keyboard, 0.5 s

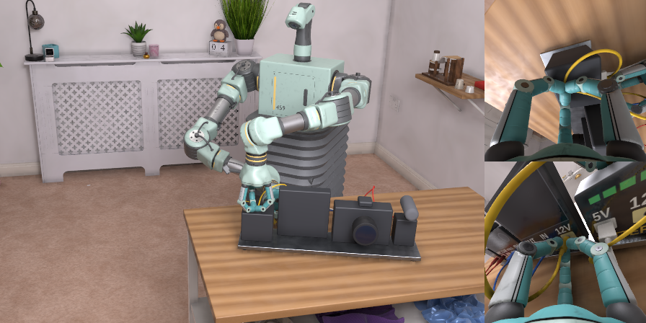R 151 802 1603, 23 10 -97, -48 87 -2, 7, tips 0 -13 146, 9 5 145, -10 6 146. L 50 749 1526, 0 100 -1, -17 1 99, 0, tips 0 8 133, 6 -4 133, -7 -4 133. Base. Camera 854, 1 36 93, 100 -2 0

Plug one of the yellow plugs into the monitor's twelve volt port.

R> a2 s13 x3 L> f3 w1 thumb 0 2 2 index 2 -1 3 middle -2 -1 2
